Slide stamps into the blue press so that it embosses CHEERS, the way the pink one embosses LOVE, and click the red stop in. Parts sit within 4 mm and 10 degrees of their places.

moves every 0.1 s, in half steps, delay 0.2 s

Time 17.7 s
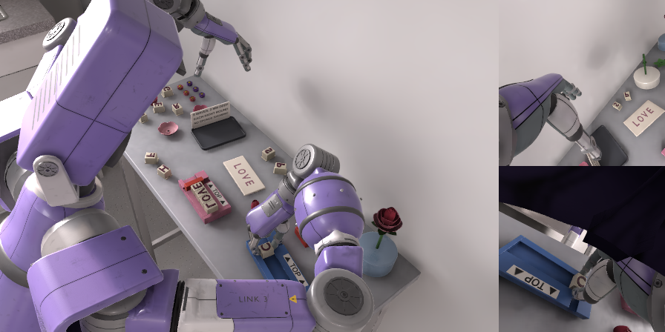C546 R510700382499600501410500457012t515528624i515566625m506545563r490543556e532653324 L484646470500600500404500474097t515512623i521394624m504394625r487393622e397635477

hold
hold
Rt501506499i501494499
R500496500t499500500i500499500
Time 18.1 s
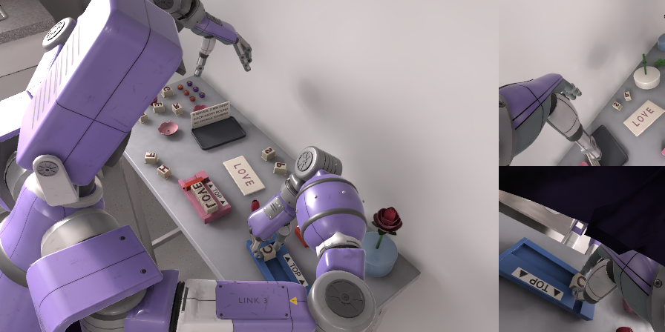C546 R511700382499600501410500457012t515528624i515566625m506545563r490543556e532653323 L484646470500600500404500474097t515512623i521394624m504394625r487393622e397635477

R500488500t500499500i500501500
R499478501500502500500t500499500i500502500
R494474506499504499500t500498500i500502500
R487478513499508499500t500497500i500503500
R466482534500518500500t500494500i500505500m500499505r500498504
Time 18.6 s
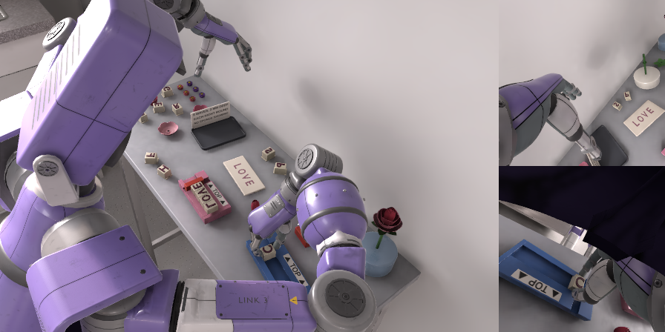C546 R511697382499600500409500458015t515526624i515568626m506545563r490543556e532651324 L484646470500600500404500474097t515512623i521394624m504394625r487393622e397635477

R446488553500528500500i500505500m500498507r500499505
R432494567500534500500m500499507r500499505e497498542
R423498576500538500500m500500506r500499506e495496547
R420498579500540500500m500501504r500499505e493500552
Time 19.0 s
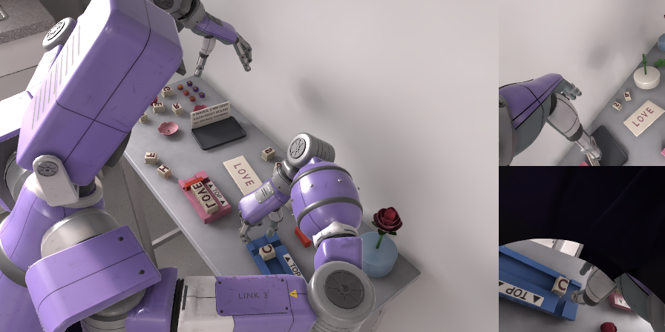C546 R502694390500600500404500472022t515521624i515574626m506543569r490541560e532651330 L484646470500600500404500474097t515512623i521394624m504394625r487393622e397635477

R422500580503540500500m500501503e490500555
R420500581503540500500
R422500580501540501500r500500501
R419500580501540501500
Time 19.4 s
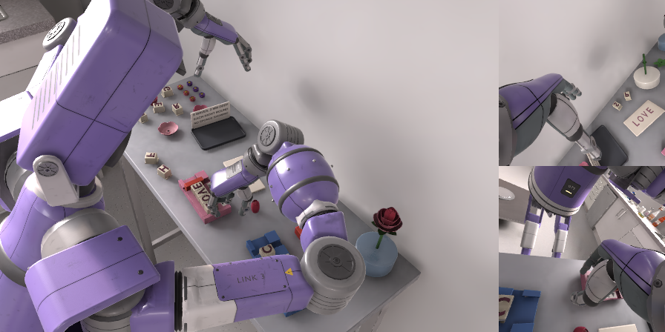C546 R488693404501600500400501496024t515520624i515574626m506544573r490540565e531650339 L484646470500600500404500474097t515512623i521394624m504394625r487393622e397635477

R423500579501540501500e478490561
R423500579501540499500e475482563
R423500579501540499500e470482566
R423500579503540500500e466484565
